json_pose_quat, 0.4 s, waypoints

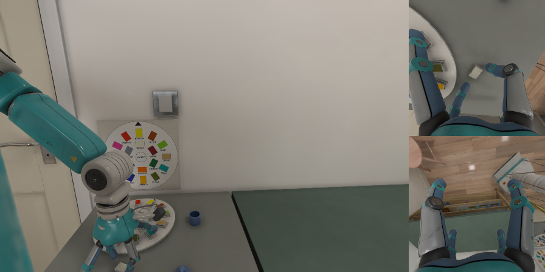R 360 -453 404, 0 0 -100, 0 100 0, 126, tips 0 -73 123, 72 0 123, 0 72 123, -72 0 123. L 219 439 30, 0 0 -100, 26 -96 0, 43, tips 0 28 123, 96 0 109, 0 -28 123, -96 0 109. Base. Head 49 15. Camera 137 70 399, 64 73 -25, 75 -66 0
{"right": {"position": [0.360, -0.453, 0.404], "rotation": [0.001, 0.000, -1.000, 0.000], "gripper": 0.126, "thumb": [0.000, -0.073, 0.123], "index": [0.072, 0.000, 0.123], "middle": [0.000, 0.072, 0.123], "ring": [-0.072, 0.000, 0.123]}, "left": {"position": [0.219, 0.439, 0.030], "rotation": [0.002, -0.991, -0.133, 0.000], "gripper": 0.043, "thumb": [0.000, 0.028, 0.123], "index": [0.096, 0.000, 0.109], "middle": [0.000, -0.028, 0.123], "ring": [-0.096, 0.000, 0.109]}, "base": [0.000, 0.000, 0.000], "head": [0.851, 0.256]}

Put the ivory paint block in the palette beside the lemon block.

{"left": {"position": [0.219, 0.442, 0.015], "rotation": [0.001, -0.992, -0.126, 0.001], "gripper": 0.037, "thumb": [0.000, 0.026, 0.122], "middle": [0.000, -0.024, 0.122]}}
